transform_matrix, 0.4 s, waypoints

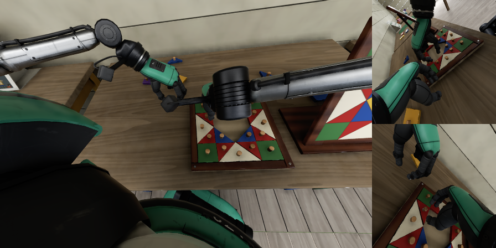R 395 123 74, 8 -1 -100, 86 51 6, 30, tips 15 23 124, 24 67 125, 6 69 125, -10 40 63, -22 40 56. L 372 254 92, 0 0 -100, -39 92 0, 28, tips 15 -25 124, 24 -68 125, 7 -68 125, -10 -40 66, -22 -39 59. Base. Head 30 48. Camera 157 40 402, 42 33 -85, 48 -87 -10
right matrix: -0.512 0.856 0.077 0.395 0.858 0.514 -0.007 0.123 -0.045 0.063 -0.997 0.074; gripper: 0.030; thumb: 0.015 0.023 0.124; index: 0.024 0.067 0.125; middle: 0.006 0.069 0.125; ring: -0.010 0.040 0.063; little: -0.022 0.040 0.056
left matrix: -0.923 -0.386 -0.001 0.372 -0.386 0.923 -0.004 0.254 0.002 -0.004 -1.000 0.092; gripper: 0.028; thumb: 0.015 -0.025 0.124; index: 0.024 -0.068 0.125; middle: 0.007 -0.068 0.125; ring: -0.010 -0.040 0.066; little: -0.022 -0.039 0.059
base: 0.000 0.000 0.000
head: 0.516 0.831

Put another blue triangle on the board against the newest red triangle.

right matrix: -0.761 0.648 0.014 0.376 0.648 0.761 -0.001 0.022 -0.011 0.009 -1.000 0.076; gripper: 0.028; thumb: 0.015 0.025 0.124; index: 0.024 0.068 0.125; ring: -0.010 0.040 0.066; little: -0.021 0.040 0.058
left matrix: -0.879 -0.476 -0.001 0.402 -0.476 0.879 -0.005 0.231 0.003 -0.004 -1.000 0.088; little: -0.021 -0.039 0.059
